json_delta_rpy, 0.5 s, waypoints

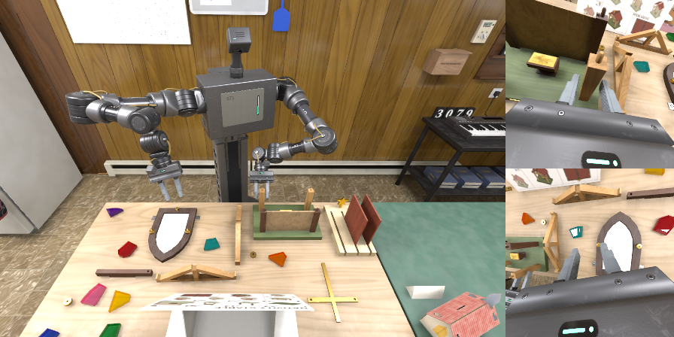R 438 -399 253, 40 8 -91, -16 -98 -16, 39. L 436 -28 106, 80 -33 -50, -38 -93 0, 39. Base. Camera 1131 -379 882, -72 31 -62, 39 92 1

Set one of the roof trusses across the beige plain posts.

{"right": {"position": {"x": 34.6, "y": 120.6, "z": -66.7}, "rotation": {"roll": -4.1, "pitch": 4.6, "yaw": -6.2}, "grip": 0.39}, "left": {"position": {"x": -28.7, "y": 39.7, "z": 35.4}, "rotation": {"roll": 2.3, "pitch": -0.8, "yaw": -4.7}}}
